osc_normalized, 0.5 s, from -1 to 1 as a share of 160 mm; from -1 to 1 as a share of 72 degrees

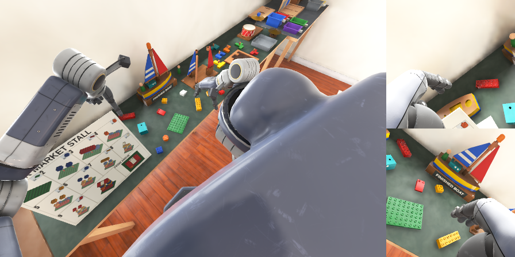R 322 -398 246, 0 0 -100, 100 0 0, 96, tips 15 -12 123, 21 106 124, 4 106 125, -13 107 122, -28 104 102. L 525 -88 327, 0 0 -100, -100 0 0, 96, tips 15 12 123, 24 -105 124, 6 -106 125, -10 -40 66, -22 -39 60. Base. Camera 77 -49 724, 34 -37 -87, -73 -68 0

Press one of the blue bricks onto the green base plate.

[0.004, 0.006, 0.001, 0.000, 0.000, 0.000, -1.00, 0.000, 0.000, 0.000, 0.000, 0.000, 0.000, 0.000, 0.000, 0.000, 0.000, 0.000, 0.000, 0.000, 0.000, 0.000, 0.003, 0.008, 0.000, 0.000, 0.000, 0.000, -1.00, 0.000, 0.000, 0.000, 0.000, 0.000, 0.000, 0.000, 0.000, 0.000, 0.000, 0.000, 0.000, 0.000, 0.000, 0.000, 0.522, 0.543, -0.162]
